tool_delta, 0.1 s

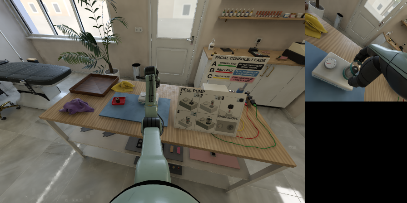R 3 549 761, 1 100 0, 26 0 96, 63, tips 19 15 149, 31 97 150, 8 97 150, -13 49 78. Camera 691, 0 66 75, 100 0 0

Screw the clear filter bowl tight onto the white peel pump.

R499500500500501462499t500500500i499500500m500499500r500499502
